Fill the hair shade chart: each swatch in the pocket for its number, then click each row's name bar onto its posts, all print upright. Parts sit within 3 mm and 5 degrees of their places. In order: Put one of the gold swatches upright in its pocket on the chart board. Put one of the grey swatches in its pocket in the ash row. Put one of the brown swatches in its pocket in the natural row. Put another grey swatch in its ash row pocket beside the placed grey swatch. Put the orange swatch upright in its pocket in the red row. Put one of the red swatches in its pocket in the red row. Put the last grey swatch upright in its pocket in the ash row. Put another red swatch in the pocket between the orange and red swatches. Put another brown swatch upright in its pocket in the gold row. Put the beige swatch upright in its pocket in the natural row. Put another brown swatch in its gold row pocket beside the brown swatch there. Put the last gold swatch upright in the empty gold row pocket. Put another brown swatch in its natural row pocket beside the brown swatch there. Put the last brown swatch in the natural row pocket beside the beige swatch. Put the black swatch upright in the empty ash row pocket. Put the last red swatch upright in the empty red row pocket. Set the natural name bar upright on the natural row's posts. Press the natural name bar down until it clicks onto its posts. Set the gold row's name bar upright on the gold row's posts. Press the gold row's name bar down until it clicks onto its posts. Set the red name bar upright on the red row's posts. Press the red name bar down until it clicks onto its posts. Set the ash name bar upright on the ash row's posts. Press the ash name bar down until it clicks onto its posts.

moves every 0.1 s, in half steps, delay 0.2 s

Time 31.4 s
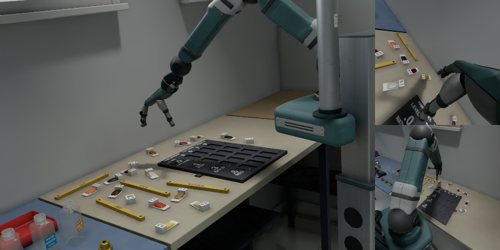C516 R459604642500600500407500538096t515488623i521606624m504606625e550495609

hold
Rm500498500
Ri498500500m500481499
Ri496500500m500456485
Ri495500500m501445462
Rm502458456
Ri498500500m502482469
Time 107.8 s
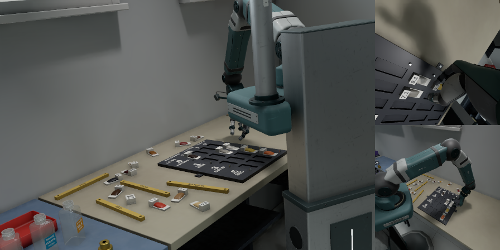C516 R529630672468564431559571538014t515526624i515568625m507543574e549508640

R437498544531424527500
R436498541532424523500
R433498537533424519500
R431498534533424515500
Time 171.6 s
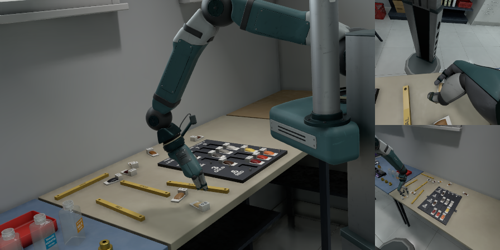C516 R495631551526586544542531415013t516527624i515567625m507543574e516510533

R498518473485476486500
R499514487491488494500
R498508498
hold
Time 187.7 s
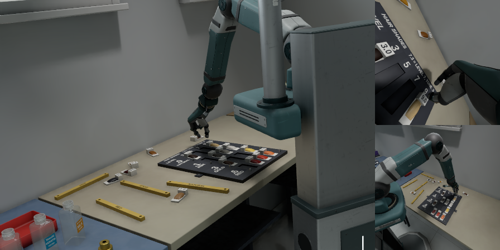C516 R492632688516597516424502565013t516527625i515567626m506543570e535506622

R388496508475538529500m500500502
R387500504478538528500m500500502
R389504501478536528500m500500502
R392506497478534524500
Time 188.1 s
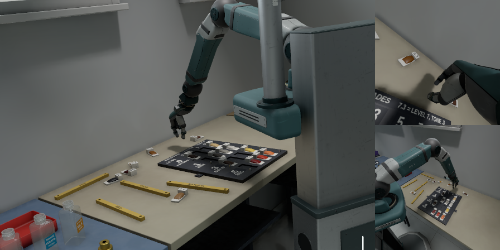C516 R467631689497600495446502584013t516527625i515567626m506543572e526515620

R401510495479530520500m500501502
R415514494482526517500m500501501
R440516495489518514500
R460514495494512509500
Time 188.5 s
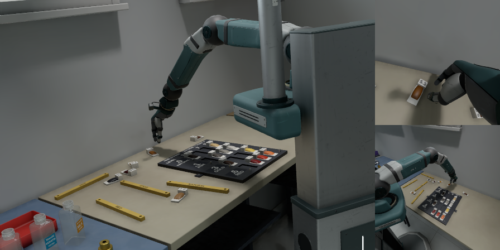C516 R446634688480596482464510593013t516527625i515567626m506544574e519529618

R480510498497506505500
R494506501
R500504500
hold
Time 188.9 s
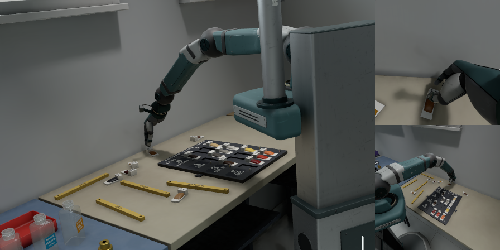C516 R442636687477595481467510594013t516527625i515567626m506544574e517535617

hold
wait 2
R500512500
R500522498500498498500t500506500i500495500
R500524498
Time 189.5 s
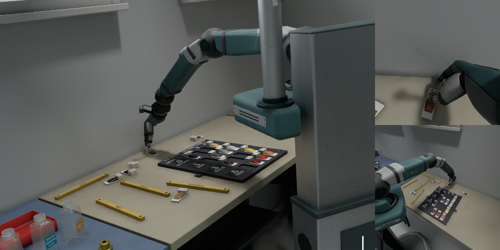C516 R442636687477595481467510594013t516527625i515567626m506544574e517536617

R500518500i500494500
R502510500t499505500i500494500
Rt499502499i500498499
Rt500506498i501495498m500500498
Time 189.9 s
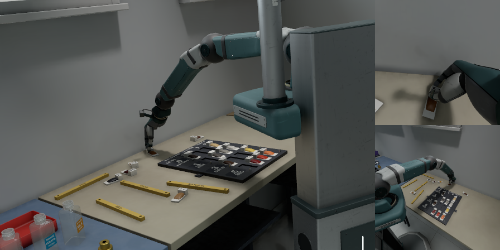C516 R442641687477596481466510594006t516531625i515562626m506544574e517540617

Rt500507497i501493497m500500497
Rt500508498i501493498m500500497
R500502500m500500497
Rm500500497
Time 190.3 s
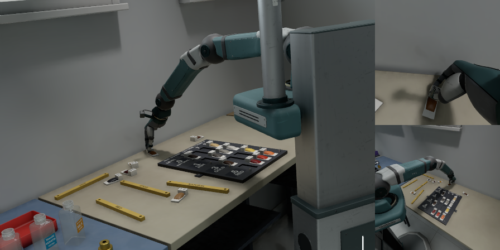C516 R442641687477596481466510594005t515532624i515561625m507544571e517540617

R500500500
R500492500m500500497
R502482498
R513472497500498498500m500500497
R527466489501496496500
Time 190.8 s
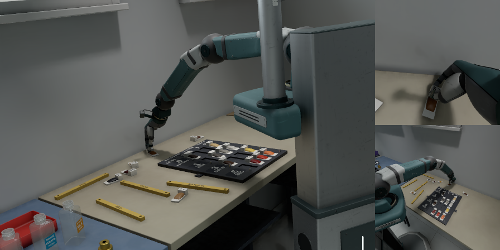C516 R442640687478596481466511594005t515532624i515561625m507544568e517537617

R552468478503494495500t501507498m500500497
R574470469506492493500
R593474459504490491500
R603480451505488487500
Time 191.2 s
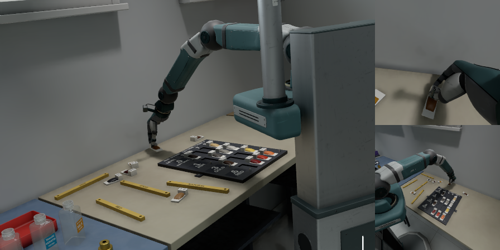C516 R453632683482597483463509592005t516532624i515561625m507544565e520520617

R604486447505486487500
R602490442505486487500
R603494440505486487500
R601496438505486487500
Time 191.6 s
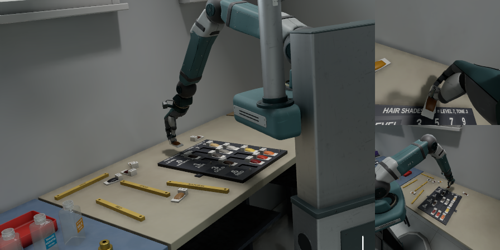C516 R476629671492599486455508589005t516533624i515561625m507544564e528502615

R600500434505484487500
R599504431503484484500
R597506429503484484500
R593510430505484487500
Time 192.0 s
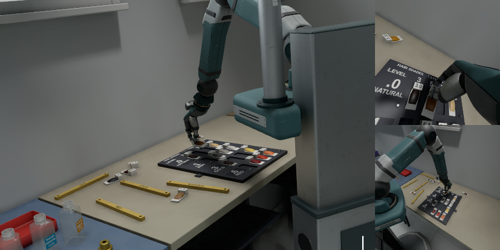C516 R498629657503600491446510584005t516533624i515561625m507544564e534492613

R582514434503486488500
R568518443502488490500
R548520457502492492500
R530520474499494494500
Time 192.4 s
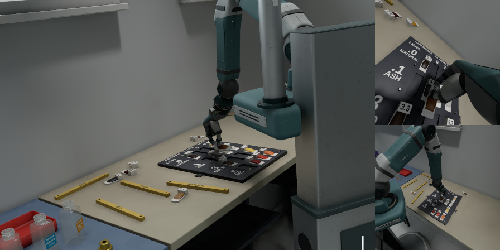C516 R517631642512599495438512578005t516533624i515561625m507544564e538489613

R517516487
R507510497
hold
R500500500
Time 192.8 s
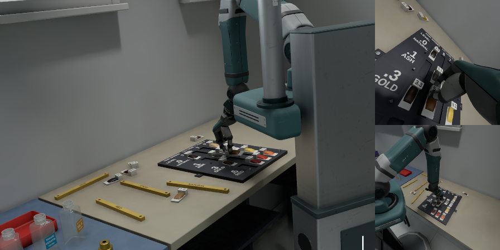C516 R521635639515599495437513576005t516533624i515561625m507544564e538491615

hold
hold
R493506492509496506500
R487510485518492510500
R490510488513494507500
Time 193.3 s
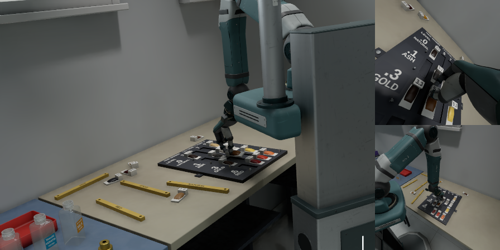C516 R520635638514599498436510576005t516533624i515561625m507544564e537492615

R497510495
R502508502500498498500
R503504507497498495500
R505502507497496493500
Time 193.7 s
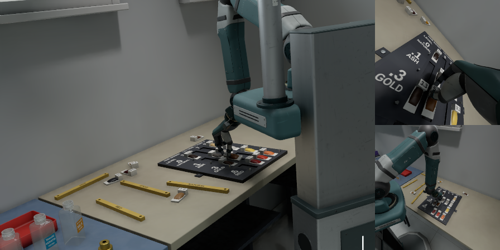C516 R519638637512599504433505574005t516533624i515561625m507544564e535495616

R505502507497496493500
R503496505
R502490502498500498500
R505488505491500492500
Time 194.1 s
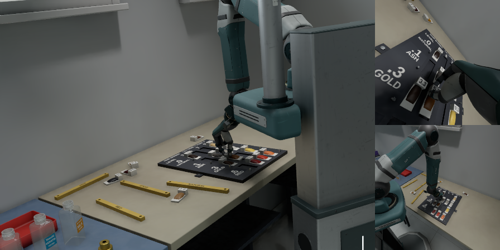C516 R520637638515599502432509573005t516533624i515561625m507544564e536494616

R508490510484500488500
R507494508488500491500
hold
hold
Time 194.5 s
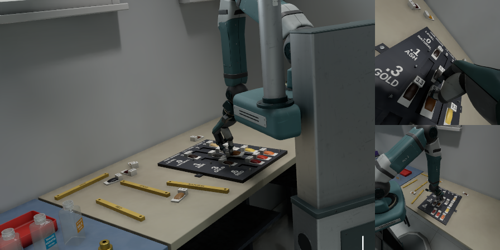C516 R521635639521598495432519571005t516533624i515561625m507544564e538491614

hold
R494504490512500509500
R487510483521500517500
R491510486515500514500
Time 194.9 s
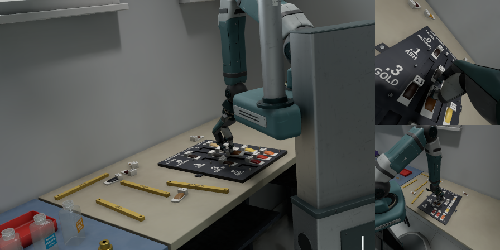C516 R520636638517599500432512572005t516533624i515561625m507544564e538491615

R497508495
R502506502500500500500
R503504505498498498500
R503504505497496495500
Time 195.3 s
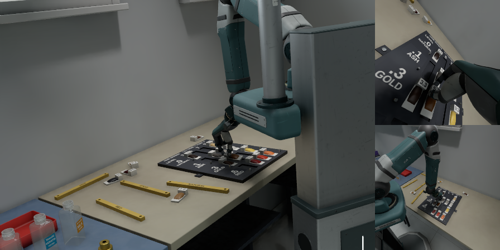C516 R520638638514599504431506573005t516533624i515561625m507544564e536495616

R503502505497496495500
R503496505
R502490502498498498500
R505488503491500492500
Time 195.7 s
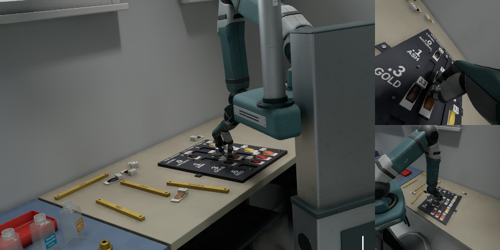C516 R520637638516599503430509571005t516533624i515561625m507544564e536494616

R509490506484500488500
R507492508488500491500
hold
R502500500
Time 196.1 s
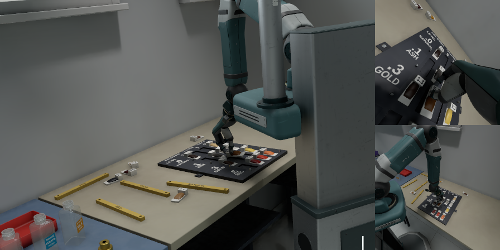C516 R522635639522597495431519570005t516533624i515561625m507544564e538491614

Rt499507498
hold
hold
R492504490512502511500
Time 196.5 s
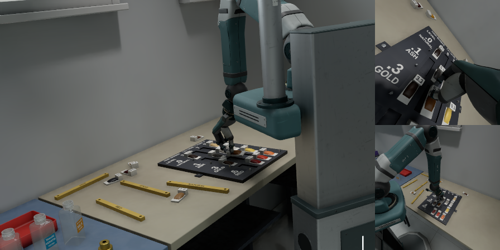C516 R522635639522597495431519570005t515533624i515561625m507544564e539491614

R485510483522502519500
R489512485515502514500
R497510495505500505500
R502506502500500500500
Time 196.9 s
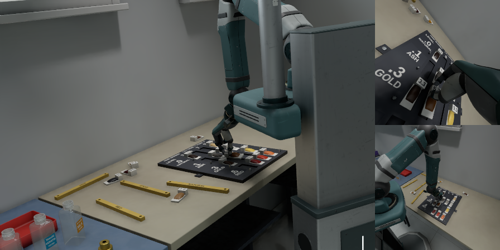C516 R519637637513599505431505572005t515533624i515561625m507544564e536494616

R503504505498498498500
R503504505499496496500
R503502505499496496500
R503496505
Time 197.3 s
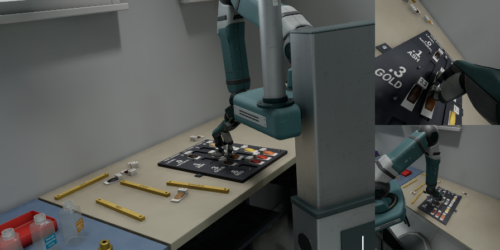C516 R520638638515599505430507571005t515533624i515561625m507544564e536495616

R502490502497500497500
R505488505490500492500
R509488508484500488500
R507492506490500492500
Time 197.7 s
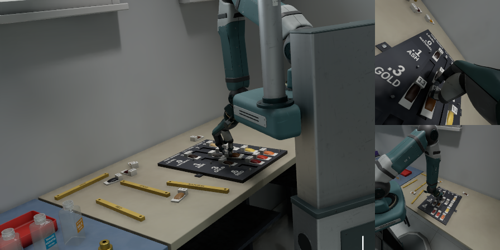C516 R521636639520598500430514570005t515533624i515561625m507544564e537492615

R503498503
R502500500t501506498
hold
hold
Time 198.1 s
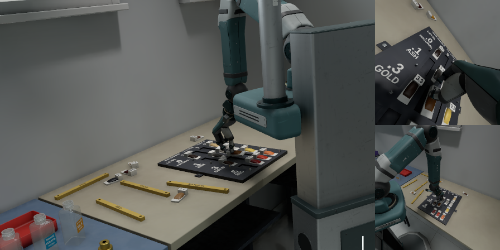C516 R522635639522597497430518569005t515532624i515561625m507544564e538491614

R500506498501506504500
R499514496502512509500
R498516498503508507500
R500512500
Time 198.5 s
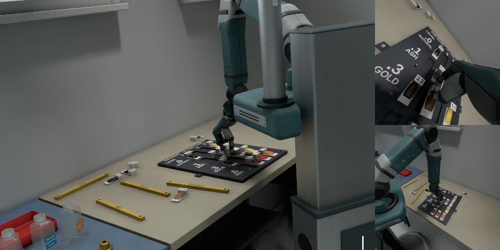C516 R522637639519598497433515573005t515532624i515561625m507544564e538492615

R498506502502500502500
R495502503503500503500
R500502500511500506500
R503502495516500510500
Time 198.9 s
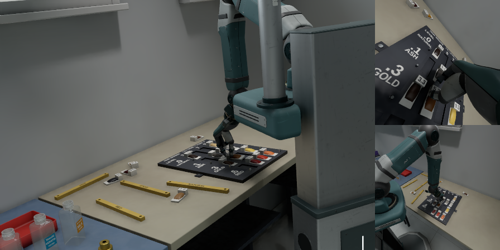C516 R521638639517599499433512573005t515532624i515561625m507544564e537495616

R500500492510502508500
R498500491501504504500
R499502496498502502500
R500504500497500497500
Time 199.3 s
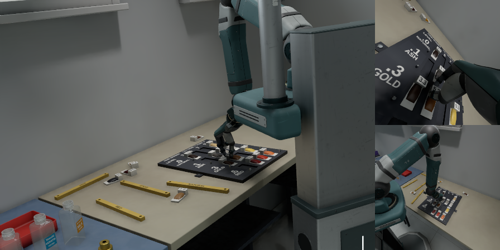C516 R521639638511599505434504575005t515532624i515561625m507544564e536497617

R503504505497498495500t502508499
R505504507499496496500
hold
hold
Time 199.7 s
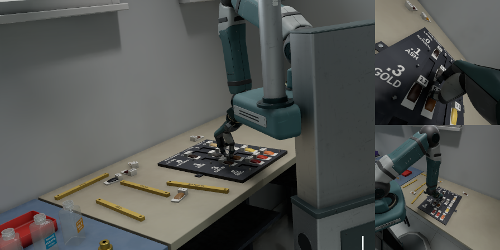C516 R521639638514599504433507574005t516532625i516561625m507544564e536497618

R502504502
hold
R500500500
hold
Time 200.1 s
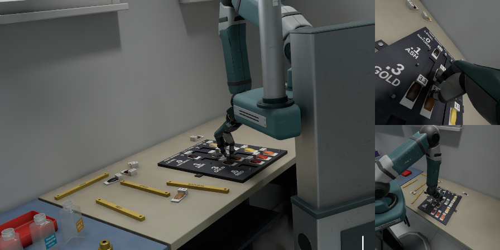C516 R521639639514599504433507574005t516532625i516561625m507544564e537496618

hold
hold
Rt501506498i501495498
Rt500502499i500498499
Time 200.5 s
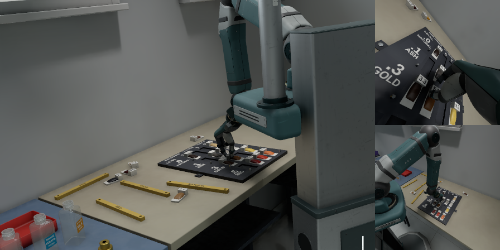C516 R521639638514599504433507574005t516532625i516561625m507544564e536496617

R502504500t500499500i500501500
Rt500497500i500503500
Rt500495500i500504500
hold
hold
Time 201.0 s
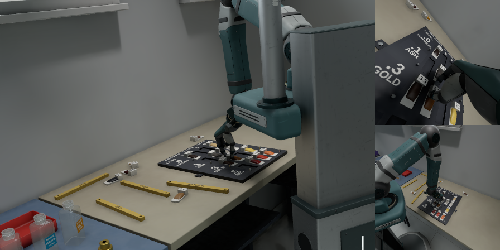C516 R522639639514599504433507574010t515529624i516565625m507544564e536497618

hold
R500498502
R500488500
R500474500t500499500i500501500m500499503
R489470504500500502500m500500506
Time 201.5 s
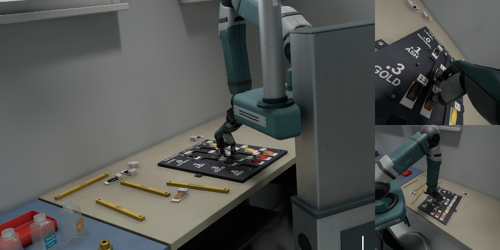C516 R522638639514599504433507574013t515527624i515566625m507544564e537496617

R473474513501502504500m500499507
R449482520500504510500t500501500m500500502
R425484525501506516500t500501500m500500502
R408488527500508520500m499500502
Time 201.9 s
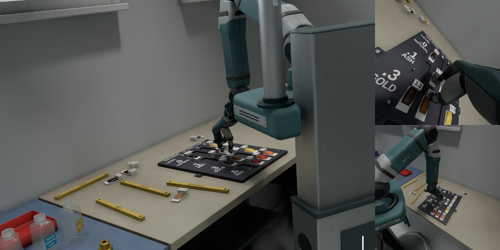C516 R517633640511599504433505575014t515526624i515567625m507543570e536491614

R396492527499508522500m499501503
R389496523499506522500m500500502
R387498521499506522500m500500502
R386498514497506522500m500500502
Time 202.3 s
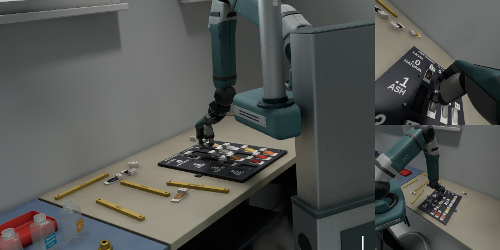C516 R496631647497600503438495578013t515527624i516567625m506543572e529494610

R385500510497504522500
R386502506497504522500
R385504504495504522500
R386506498495502522500
